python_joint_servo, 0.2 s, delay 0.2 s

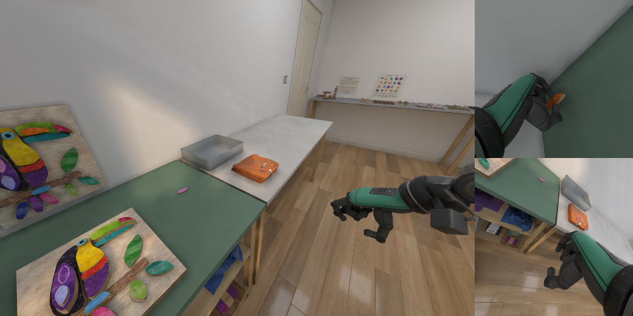R joints 58 92 -47 126 96 -55 -6, 435 -270 949, 0 0 -100, 77 64 0, 23, tips 17 21 107, 16 73 107, 6 43 74, -10 41 66, -21 39 59. L joints 19 95 -54 43 103 -30 14, 237 894 822, -23 14 -96, -52 -86 0, 7, tips 18 -31 106, 18 -62 108, 7 -44 66, -10 -42 58, -22 -41 53. Torso joints 213. Base. Camera 167 3 1289, 88 4 -48, 4 -100 -1
right.servo_j([1.021, 1.598, -0.815, 2.204, 1.676, -0.954, -0.104])
right.gripper.move(0.023)
right.move_thumb(0.017, 0.021, 0.107)
right.move_index(0.016, 0.073, 0.107)
right.move_middle(0.006, 0.043, 0.074)
right.move_ring(-0.010, 0.041, 0.066)
right.move_little(-0.021, 0.039, 0.059)
left.servo_j([0.324, 1.659, -0.937, 0.758, 1.789, -0.527, 0.244])
left.gripper.move(0.007)
left.move_thumb(0.018, -0.031, 0.106)
left.move_index(0.018, -0.062, 0.108)
left.move_middle(0.007, -0.044, 0.066)
left.move_ring(-0.010, -0.042, 0.058)
left.move_little(-0.022, -0.041, 0.053)
torso.move(0.213)
base.move(0.000, 0.000, 0.000)

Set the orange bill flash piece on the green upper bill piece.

right.servo_j([1.020, 1.599, -0.816, 2.204, 1.679, -0.952, -0.106])
right.move_thumb(0.017, 0.020, 0.107)
right.move_ring(-0.010, 0.041, 0.065)
left.servo_j([0.489, 1.538, -0.659, 0.879, 1.207, -0.785, 0.487])
left.gripper.move(0.004)
left.move_thumb(0.018, -0.032, 0.105)
left.move_index(0.019, -0.059, 0.106)
left.move_middle(0.007, -0.044, 0.067)
left.move_ring(-0.010, -0.042, 0.060)
left.move_little(-0.021, -0.041, 0.055)
